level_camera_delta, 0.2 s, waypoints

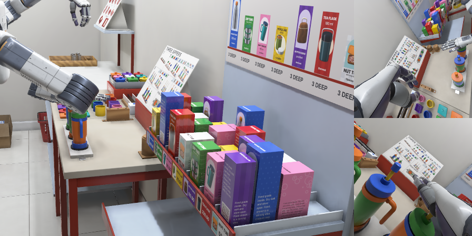R -330 482 1553, 40 88 24, 73 -47 50, 29, tips 55 104 74, 26 143 97, 4 153 102, -18 145 97, -40 123 85. L -434 160 1907, 0 100 0, -93 0 37, 15, tips 15 -32 124, 24 -62 125, 6 -62 125, -10 -40 66, -22 -39 60. Base. Camera 1471, 1 29 96, 100 -5 0

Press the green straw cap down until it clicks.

R505457502502500498501t500500500r500499499l500500500 L501500500500500500500t500500500i500500500m500500500r500500499l500500500
